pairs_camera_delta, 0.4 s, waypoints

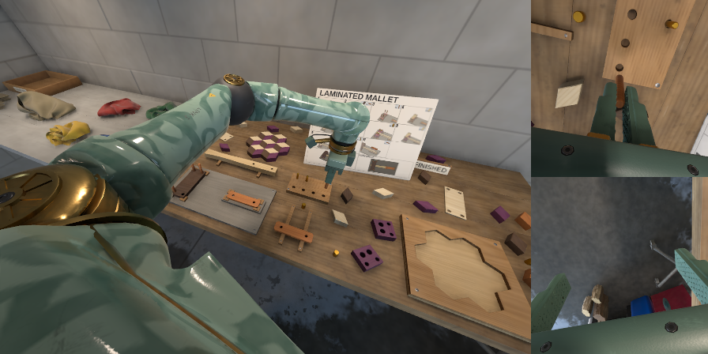R 516 376 207, 0 69 72, 36 -67 65, 110. L 207 3 615, 0 69 72, 38 -67 64, 9. Base. Camera 555, 0 -69 -72

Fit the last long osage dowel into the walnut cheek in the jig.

R: position x=+0 y=+0 z=+0 | L: position x=-82 y=-16 z=-15 rotation rx=-0.2 ry=-0.2 rz=+0.1 grip=-9 | base forward=+0 left=+0 turn_left=+0.0
